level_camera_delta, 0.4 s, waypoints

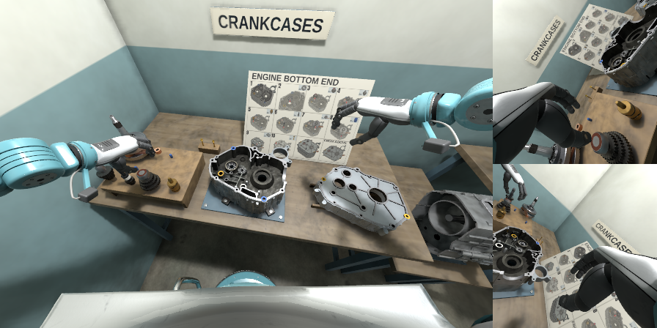R 268 300 339, -19 96 22, -62 -29 73, 48, tips 15 15 125, 21 78 125, 4 78 126. L -317 388 311, -6 95 31, -53 23 -81, 50, tips 15 -14 125, 24 -79 125, 7 -79 126. Base. Camera 604, 0 79 61, 100 0 0

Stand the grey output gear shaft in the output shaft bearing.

R500500500500500500499t500500500i500500501m500500500 L479524493479500497500t500500500i500500500m500500500 B500500500
